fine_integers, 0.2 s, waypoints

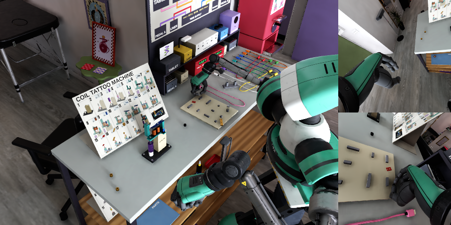R 298 -616 914, -4 10 -99, 94 34 0, 2, tips 18 34 106, 19 57 108, 6 44 65, -10 41 59, -22 41 53. L 470 254 1198, 0 0 -100, -98 18 0, 21, tips 15 -29 124, 24 -65 125, 6 -65 126, -10 -40 66, -21 -40 59. Base. Camera 562 742 1950, -5 -76 -65, -100 7 0
29753,-61607,91373,-17508,-25003,-898,151,1761,3401,10626,1854,5691,10821,649,4413,6491,-958,4140,5865,-2167,4131,5312,46967,25436,119753,20139,-24064,-35,2146,1486,-2861,12421,2375,-6508,12511,586,-6505,12559,-962,-4016,6590,-2102,-3958,5916,0,0,0

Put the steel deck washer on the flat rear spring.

29768,-61620,91393,-17502,-25001,-902,0,1758,3653,10499,1893,5385,10664,648,4413,6641,-970,4085,5918,-2130,4092,5334,46973,25408,119743,20137,-24064,-37,2156,1470,-2857,12418,2374,-6512,12509,584,-6512,12558,-966,-4008,6585,-2079,-3956,5917,4,-1,0
